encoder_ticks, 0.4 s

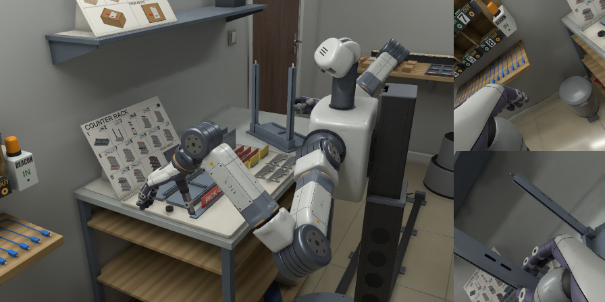R joints 37 130 -92 122 62 61 113, 325 -460 210, 56 83 3, 83 -56 -1, 16, tips 15 30 124, 23 60 125, 7 61 125, -10 43 56, -21 38 54. L joints -35 74 79 111 88 -97 5, 363 532 247, 0 0 -100, -100 0 0, 96, tips 15 12 123, 21 -106 124, 4 -106 125, -13 -107 122, -28 -104 102. Torso joints 583. Base. Camera -133 1318 791, 37 -84 -40, -92 -39 -2
2472,3530,1004,3439,2756,2739,3332,16,15,30,124,23,60,125,7,61,125,-10,43,56,-21,38,54,1645,2886,2948,3314,3045,941,2107,96,15,12,123,21,-106,124,4,-106,125,-13,-107,122,-28,-104,102,583,0,0,2048

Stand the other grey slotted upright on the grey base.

2472,3515,995,3431,2757,2744,3331,1,19,61,112,21,44,119,6,47,118,-10,43,56,-20,38,54,1645,2886,2948,3314,3045,941,2107,96,15,12,123,21,-106,124,4,-106,125,-13,-107,122,-28,-104,102,583,0,0,2048
